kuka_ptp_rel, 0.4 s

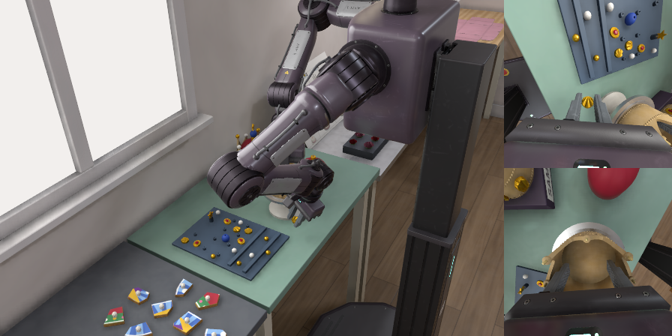R joints 93 2 -128 100 -52 -4 75, 353 8 119, 0 0 -100, -93 -38 0, 70. L joints 43 53 -116 125 4 -66 -7, 259 119 72, 38 -7 -92, 87 -31 39, 22. Torso joints 858. Base. Camera -296 1084 966, 49 -68 -54, -83 -56 -5

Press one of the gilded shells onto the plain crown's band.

R: PTP_REL {A1 -0.02, A2 0.08, A3 -0.06, A4 -0.12, A5 0.10, A6 0.10, A7 -0.19}
L: PTP_REL {A1 -2.15, A2 14.50, A3 8.31, A4 -0.83, A5 -3.53, A6 38.11, A7 21.62}
L: GRIP(20.7)
